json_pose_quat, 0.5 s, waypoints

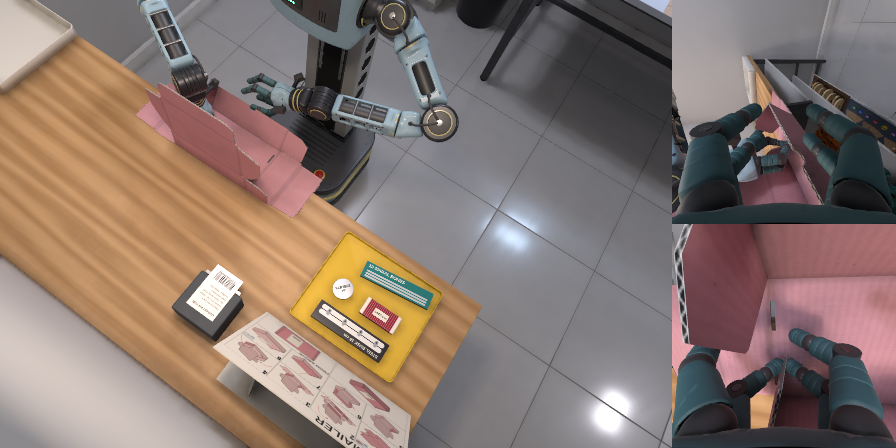R 477 -99 16, -5 -11 -99, -2 99 -11, 67, tips 19 -70 129, 19 13 129, -19 7 127, -19 -7 128. L 332 -18 69, 19 -90 -38, -8 37 -92, 45, tips 19 31 131, 19 -31 131, -19 -30 131, -19 30 131. Base. Camera 972 566 1215, -37 -14 -92, -57 82 10
{"right": {"position": [0.477, -0.099, 0.016], "rotation": [0.025, 0.006, -0.998, 0.055], "gripper": 0.067, "thumb": [0.019, -0.070, 0.129], "index": [0.019, 0.013, 0.129], "middle": [-0.019, 0.007, 0.127], "ring": [-0.019, -0.007, 0.128]}, "left": {"position": [0.332, -0.018, 0.069], "rotation": [0.058, -0.088, 0.827, -0.552], "gripper": 0.045, "thumb": [0.019, 0.031, 0.131], "index": [0.019, -0.031, 0.131], "middle": [-0.019, -0.030, 0.131], "ring": [-0.019, 0.030, 0.131]}, "base": [0.000, 0.000, 0.000]}

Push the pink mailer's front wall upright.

{"right": {"position": [0.478, -0.101, 0.008], "rotation": [0.024, 0.007, -0.998, 0.060], "gripper": 0.071, "index": [0.019, 0.017, 0.132], "middle": [-0.019, -0.005, 0.121], "ring": [-0.019, 0.006, 0.121]}, "left": {"position": [0.377, -0.021, 0.090], "rotation": [0.063, -0.094, 0.823, -0.557], "thumb": [0.019, 0.030, 0.132]}}
